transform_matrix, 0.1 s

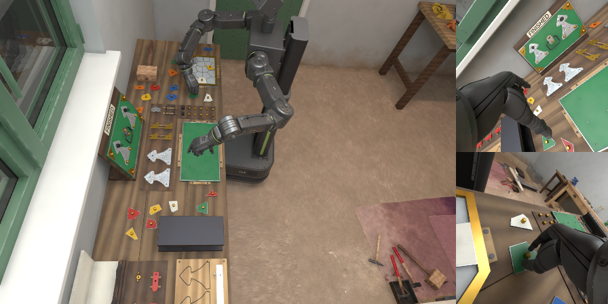R 389 124 20, 0 0 -100, -71 71 0, 10, tips 13 23 105, 13 55 105, 6 37 62, -9 33 55, -18 33 50. L 274 693 252, 0 0 -100, -99 -17 0, 60, tips 13 11 103, 13 -88 104, 5 -37 62, -8 -34 56, -18 -33 50. Base. Camera 205 1384 1251, -4 -58 -81, -99 -10 11
right matrix: -0.706 -0.709 0.004 0.389 -0.709 0.706 0.001 0.124 -0.004 -0.002 -1.000 0.020; gripper: 0.010; thumb: 0.013 0.023 0.105; index: 0.013 0.055 0.105; middle: 0.006 0.037 0.062; ring: -0.009 0.033 0.055; little: -0.018 0.033 0.050
left matrix: 0.167 -0.986 0.000 0.274 -0.986 -0.167 0.001 0.693 -0.001 0.000 -1.000 0.252; gripper: 0.060; thumb: 0.013 0.011 0.103; index: 0.013 -0.088 0.104; middle: 0.005 -0.037 0.062; ring: -0.008 -0.034 0.056; little: -0.018 -0.033 0.050
base: 0.000 0.000 0.000

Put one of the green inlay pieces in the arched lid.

right gripper: 0.003; thumb: 0.013 0.028 0.105; index: 0.013 0.050 0.105; middle: 0.006 0.037 0.061
left matrix: 0.166 -0.986 0.001 0.274 -0.986 -0.166 0.001 0.692 -0.001 -0.001 -1.000 0.252; gripper: 0.050; thumb: 0.013 0.002 0.104; index: 0.013 -0.078 0.105; middle: 0.005 -0.036 0.062
